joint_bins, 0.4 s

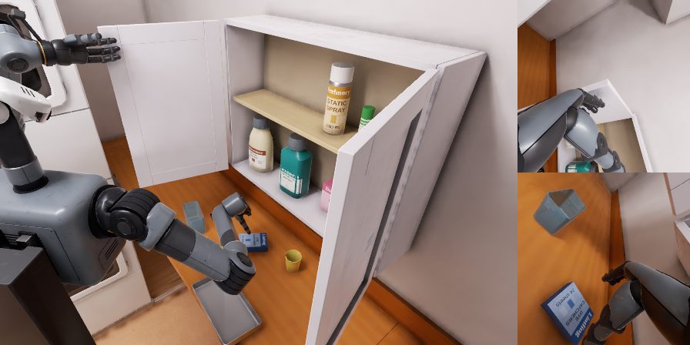R joints -5 54 -20 106 21 -46 10, 526 -402 994, 10 -34 -93, 94 34 -2, 96, tips 17 -13 122, 29 102 125, 6 107 125, -13 40 67. L joints 83 45 -7 115 -118 84 -33, 423 -33 1732, 28 -95 15, -91 -21 36, 96, tips 17 13 122, 29 -106 123, 6 -107 125, -18 -107 121. Torso joints 877. Camera -439 -582 1910, 82 11 -56, 13 -99 0

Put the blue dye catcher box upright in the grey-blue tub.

127 143 136 92 223 164 98 255 128 128 128 128 128 128 128 128 128 128 128 128 128 128 128 128 128 128 128 255 128 128 128 128 128 128 128 128 128 128 128 128 128
